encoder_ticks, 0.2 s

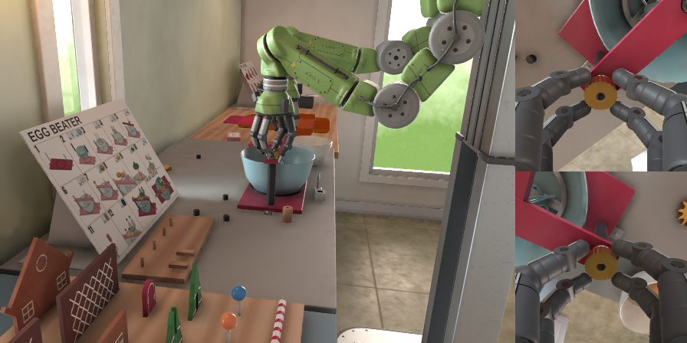R joints -6 -35 81 56 134 128 -158, 437 -162 981, 0 0 -100, 47 -88 0, 20, tips 19 -18 146, 18 18 146, -18 18 146, -18 -18 146. L joints -14 -6 28 95 109 161 165, 438 107 980, 0 0 -100, -74 -67 0, 19, tips 18 18 146, 18 -18 146, -18 -18 146, -18 17 146. Torso joints 846. Base. Camera 319 1184 1269, 14 -94 -31, -99 -15 3
1982,1652,2973,2681,3577,3501,249,20,19,-18,146,18,18,146,-18,18,146,-18,-18,146,1887,1983,2364,3134,3283,3881,3923,19,18,18,146,18,-18,146,-18,-18,146,-18,17,146,846,0,0,2048

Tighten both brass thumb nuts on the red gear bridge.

1982,1649,2971,2685,3577,3497,251,20,19,-18,147,18,18,146,-18,18,146,-18,-18,146,1888,1984,2362,3135,3286,3878,3924,20,18,18,146,18,-18,146,-18,-18,146,-18,19,146,846,0,0,2048
